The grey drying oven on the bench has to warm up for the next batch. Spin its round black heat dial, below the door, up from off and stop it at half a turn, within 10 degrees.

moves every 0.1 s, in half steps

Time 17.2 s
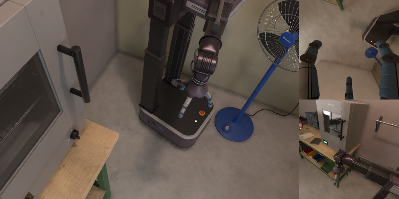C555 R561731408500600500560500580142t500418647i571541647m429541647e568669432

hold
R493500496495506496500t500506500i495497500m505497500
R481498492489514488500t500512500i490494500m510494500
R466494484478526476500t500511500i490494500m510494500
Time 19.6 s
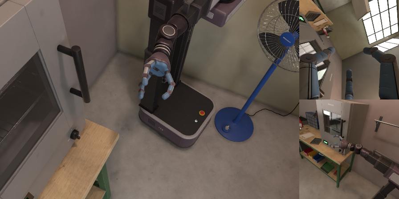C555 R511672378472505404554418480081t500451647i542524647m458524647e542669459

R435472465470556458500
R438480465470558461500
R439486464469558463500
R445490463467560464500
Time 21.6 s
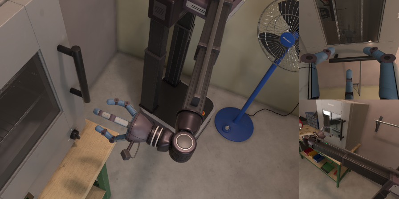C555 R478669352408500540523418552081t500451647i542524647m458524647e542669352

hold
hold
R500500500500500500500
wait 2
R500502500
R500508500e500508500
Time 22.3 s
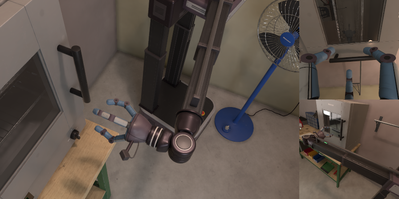C555 R478669352408500540523418552081t500451647i542524647m458524647e542669352

R500516500e500516500
R500526500e500526500
R500534500e500534500
R500542500e500542500
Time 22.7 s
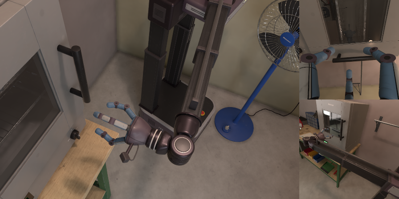C555 R478674352408500540523418552081t500451647i542524647m458524647e542674352

R500550500e500548500
R500558500e500552500
R500564500e500552500
R500566500e500552500
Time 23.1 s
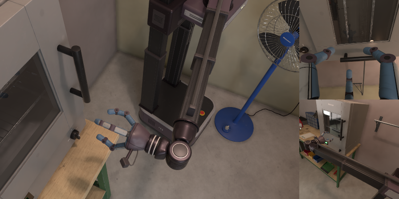C555 R477685352408501540522418553081t500451647i542524647m458524647e542683352

R502562501e500552500
R502558501e500552500
R500558500e500552500
R500558500e498552499
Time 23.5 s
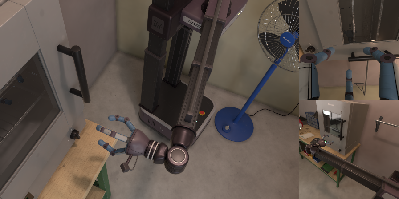C555 R478695352408502540521418553081t500451647i542524647m458524647e542693352

R500558500e498552499
R500558500e500552500
R500558500e500552500
R500558500e500552500
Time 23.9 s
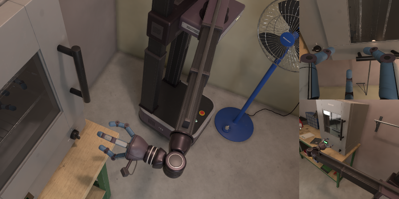C555 R478704352408502540521418553081t500451647i542524647m458524647e542703352

R500558500e500552500
R500558500e500552500
R500556500e500552500
R500556500e500552500
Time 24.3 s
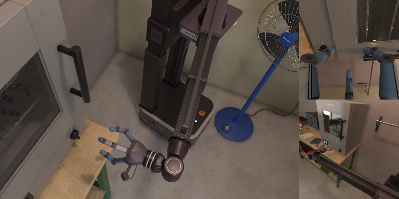C555 R477715352408502540522418553081t500451647i542524647m458524647e542713352

R500556500e500552500
R502558501e500552500
R502558501e500552500
R500560500e500552500
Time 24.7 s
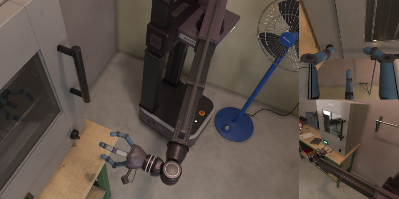C555 R478725352408502540522418553081t500451647i542524647m458524647e542723352

R500558500e500552497
R500558500e498552499
R500558500e500552500
R500556500e500552497
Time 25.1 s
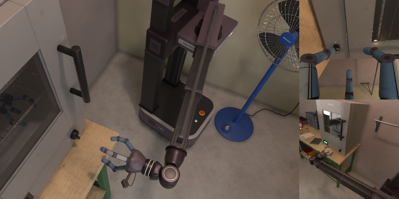C555 R478735352408502540521418553081t500451647i542524647m458524647e542733352

R500558500e500552497
R500558500e500552500
R500558500e501552498
R500556500e501552498
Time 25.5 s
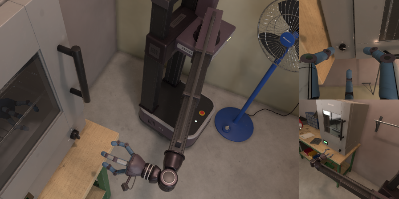C555 R478745352408502540522418553081t500451647i542524647m458524647e542743352

R500552500e501552498
R500544500e501552498
R500534500e501542498
R500524500e501528498
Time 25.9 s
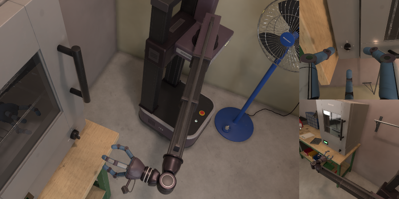C555 R477753352408500540523418552081t500451647i542524647m458524647e542752352

R500514500e500514500
hold
hold
hold
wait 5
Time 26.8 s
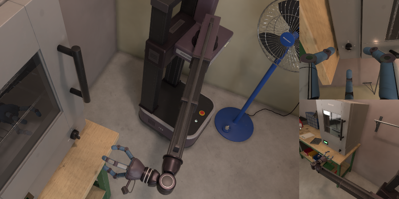C555 R477754352408500540523418552081t500451647i542524647m458524647e542754352

R481502523t500504500i497498500m503498500
R458504546498500499500t500505500i496497500m504497500
R434504568t500505500i496497500m504497500
R422504573498500499500t500505500i496497500m504497500
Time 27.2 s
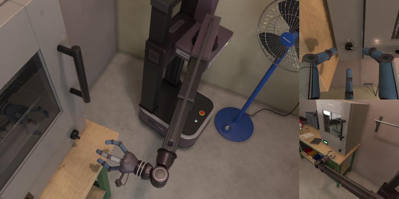C555 R469755361408501540522418553072t500456647i538522647m462522647e536754358

R412504569t500505500i496497500m504497500
R409504564498500499500t500505500i495497500m505498500
R412502554t500505500i495498500m505498500
R421502543t500506500i495498500m505498500
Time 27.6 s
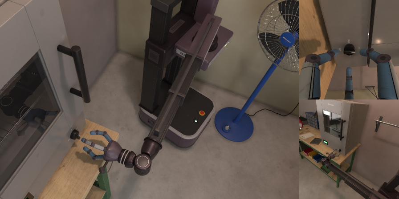C555 R453755372408502540522418553060t500463647i533519647m467519647e522754369

R436500532t500506500i495497500m505497500
R448500524t500506500i495497500m505497500
R463500516t500506500i495497500m505497500
R472500511t500506500i495497500m505497500
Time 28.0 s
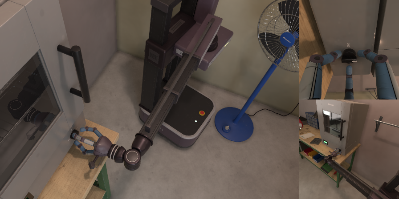C555 R444755376408502540522418554046t500470647i527516647m473516647e512754373

R484500507t500506500i495497500m505497500
R492500503t500506500i495497500m505497500
R496500502t500506500i495497500m505497500
Rt500500499i498499500m501499500
Rt500511495i486492493m514492493
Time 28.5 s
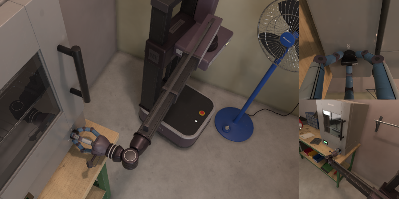C555 R442755377408502540522418554037t500475647i523514647m477514647e510754374

Rt500522489i474485484m527484484
Rt500530484i465480476m535480476
Ri466481477
Rt500528485
R502498501499500502500
R502498501486500507500
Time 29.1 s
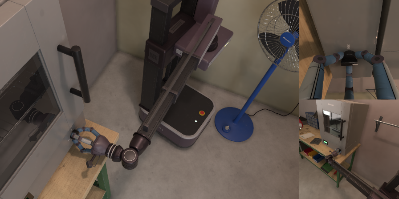C555 R442755377408502540522418554033t500477646i522512646m478513646e510754374

R502498501469500515500
R500498500445502524500
R500498500426502531500
R500498500408502540500m532479477
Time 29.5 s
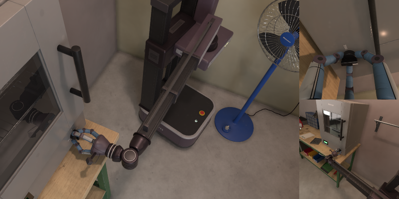C555 R442755377408502540531441574033t500477646i522512646m479513646e510754374

R499498502399502545500
R500498503394502547500
R500500503392504547500
R500500503392504547500
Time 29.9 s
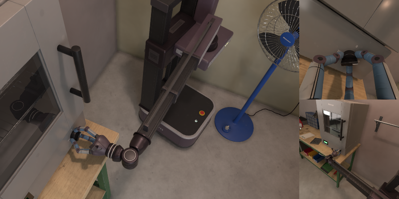C555 R442755377408502539539498592033t500477646i522512646m479513646e510754375

R502500501392504547500
R502500501392502547500
R502500501390502548500
R500502500389504547500
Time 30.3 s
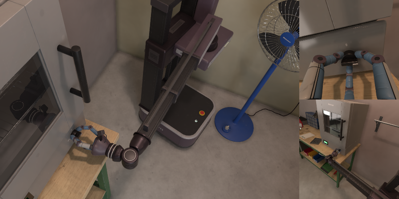C555 R442755377408501539528573562033t500477646i522512646m479513646e510754375

R500502500390504546500
R500502500390504546500
R500502500393502545500i465483476m532479477
R500502500398502542500
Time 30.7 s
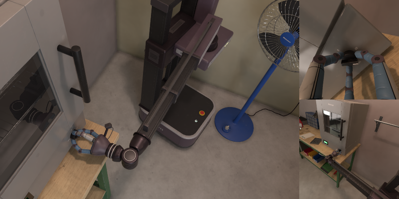C555 R442755377408501540501600499033t500477646i522512646m479513646e510754374

R500502500408502540500
R500504500426502531500
R498504499444502523500
R498504499467500514500
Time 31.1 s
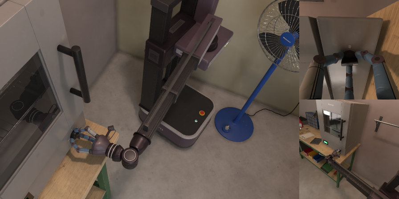C555 R442755377408502540481586452033t500477646i521513646m478513646e510754374

R498502499485500505500
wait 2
R501502498t500521490i473486484m526483484
R503502497t500507497i490495496m509494496
R508502494t500499500i501500500m500500501
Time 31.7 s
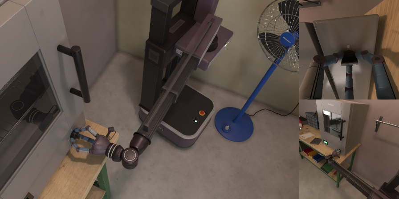C555 R442755377408501540478582447034t500477646i522513646m478513646e510754374

R516502490t500499500i501501500m499500500
R536502483t500499500i501501500m499501500
R556502474t500499499i501501499m499501499
R573500470t500495500i504503500m495503500
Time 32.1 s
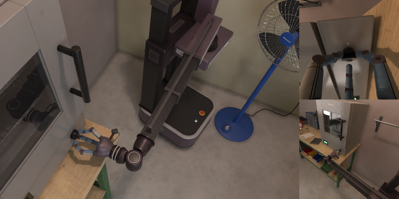C555 R448755374408502540479582447038t500474646i524514646m477514646e515754372

R581500467t500488500i509505500m490505500
R580500465t500484500i513508500m486508500
R571500469t500483500i515508500m485508500
R555500476
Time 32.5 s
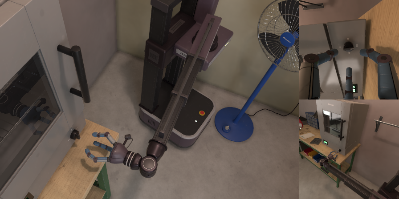C555 R462755368408502540479582447068t500458646i536521646m464521647e528754367

R540500484
R522500490
R508500497
hold
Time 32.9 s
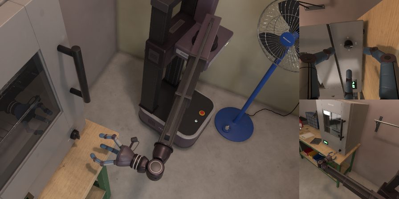C555 R467755366408502540479582447080t500452646i542524646m458524647e533754365

hold
hold
hold
hold
